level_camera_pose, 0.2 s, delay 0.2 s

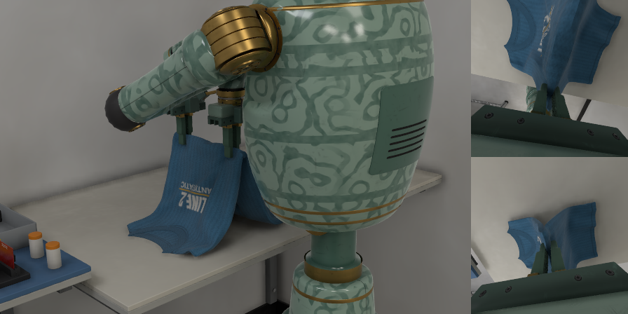R -139 400 1631, 0 100 0, 72 0 70, 8. L -16 400 1497, -1 100 0, 72 1 70, 11. Base. Camera 614, -1 27 96, 100 2 0
R465600658500600500572500570008 L496600624499600500572501570011 B500500500

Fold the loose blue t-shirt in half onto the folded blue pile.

R465600658500600500572500570004 L496600624499600500572501570006
